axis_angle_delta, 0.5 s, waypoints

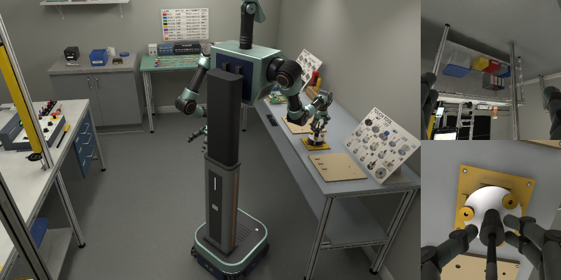R 548 -249 964, 1 0 -100, -90 44 -1, 30, tips 0 -24 145, 12 23 147, -12 23 147. L -27 299 881, -76 10 -65, -14 -99 0, 126, tips 0 75 145, 12 -74 147, -12 -74 147. Base. Camera -1155 -889 1964, 61 58 -54, 68 -73 -1

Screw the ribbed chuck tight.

right position: 0.0 0.1 0.0; rotation: -0.01 0.02 1.00 14.6; gripper: 0.6; thumb: 0.0 1.2 -0.3; index: 0.0 -1.0 -0.2; middle: 0.0 -1.0 -0.2
left position: 0.0 0.0 0.0
base: 0.1 0.0 0.0
